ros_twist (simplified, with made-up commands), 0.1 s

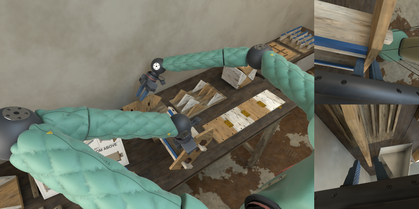R 940 17 156, 1 64 -77, -100 1 0, 32. L 481 35 213, -2 -27 -96, -100 8 -1, 12. Base. Camera 97 416 1045, 59 -36 -72, -54 -84 -3

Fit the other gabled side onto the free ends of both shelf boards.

right_twist: {linear: {x: -0.001, y: -0.004, z: 0.002}, angular: {x: 0.00, y: 0.00, z: 0.00}}
right_gripper: {position: 0.032}
left_twist: {linear: {x: 0.031, y: 0.076, z: -0.008}, angular: {x: -0.08, y: 0.03, z: -0.84}}
left_gripper: {position: 0.000}
cmd_vel: {linear: {x: 0.000, y: 0.000}, angular: {z: 0.00}}
